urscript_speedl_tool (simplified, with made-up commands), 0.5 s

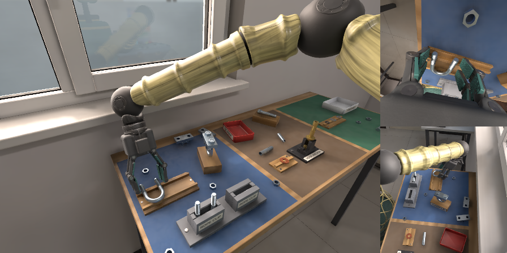R -120 424 407, 22 90 -37, 86 0 51, 70. Camera 465, 0 51 86, 100 1 0

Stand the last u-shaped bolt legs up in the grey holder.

speedl(in_tool([0.000, 0.001, 0.006, -0.01, -0.02, -0.01]), a=5)
rq_move(130)
